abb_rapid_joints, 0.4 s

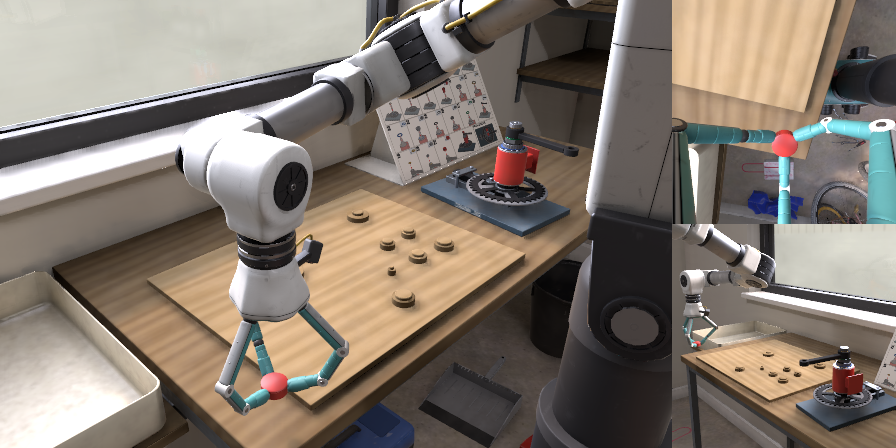R joints 59 17 -92 99 -122 84 116, 342 71 25, 1 0 -100, -86 52 0, 26, tips 0 -18 166, 17 10 167, -17 11 166. Torso joints 499. Base. Camera 13 477 532, 46 -76 -46, -86 -52 0
MoveAbsJ [58.6,16.8,-92.3,99.0,-122.2,83.9,115.7], vmax, fine, tool0;
g_MoveTo 25.6;
Set_thumb [0.0,-17.7,165.8];
Set_index [17.2,9.8,166.5];
Set_middle [-17.0,10.7,166.4];
Set_torso [499.3];
Set_base [0.0,0.0,0.0];

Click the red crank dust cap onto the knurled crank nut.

MoveAbsJ [63.4,30.2,-89.1,103.9,-115.8,83.6,106.2], vmax, fine, tool0;
g_MoveTo 10.6;
Set_thumb [0.0,-8.4,160.7];
Set_index [4.6,2.6,159.9];
Set_middle [-4.3,2.8,159.6];
